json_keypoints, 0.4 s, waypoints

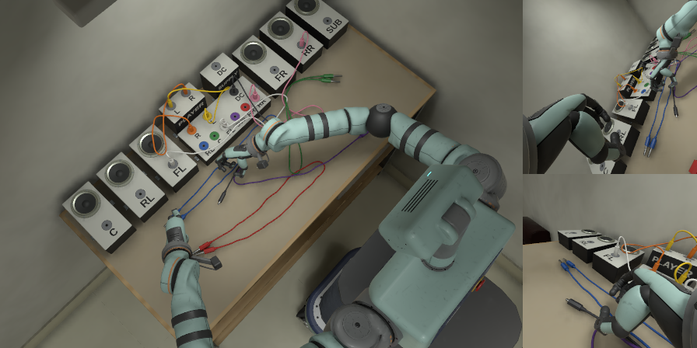R 618 97 54, -19 52 -83, 94 34 0, 12, tips 14 22 90, 14 57 91, 6 37 62. L 556 316 231, 23 -12 -97, -84 47 -26, 12, tips 14 -22 90, 14 -57 91, 6 -37 62. Base. Camera 216 390 1421, 23 -25 -94, -73 -68 0
{"right": {"points": [640.8, 34.3, 154.0, 603.0, 91.5, 54.2, 633.2, 102.5, 54.2], "thumb": [14.2, 22.3, 90.0], "index": [14.3, 57.0, 91.1], "middle": [5.6, 37.0, 61.9]}, "left": {"points": [529.0, 330.8, 347.2, 542.5, 323.6, 227.1, 569.7, 308.4, 235.4], "thumb": [14.4, -21.9, 90.2], "index": [14.3, -56.6, 91.3], "middle": [5.5, -36.9, 61.8]}, "base": [0.0, 0.0, 0.000]}

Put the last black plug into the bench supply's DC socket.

{"right": {"points": [631.4, 35.4, 140.7, 593.6, 102.3, 47.1, 624.9, 112.0, 47.2], "thumb": [14.2, 21.9, 90.6], "index": [14.1, 57.5, 91.2], "middle": [5.6, 37.0, 62.0]}, "left": {"points": [529.0, 330.7, 347.2, 542.5, 323.5, 227.1, 569.7, 308.3, 235.4], "thumb": [14.4, -21.4, 90.1], "index": [14.2, -56.4, 91.3], "middle": [5.5, -36.5, 61.6]}, "base": [-0.1, -0.1, 0.000]}
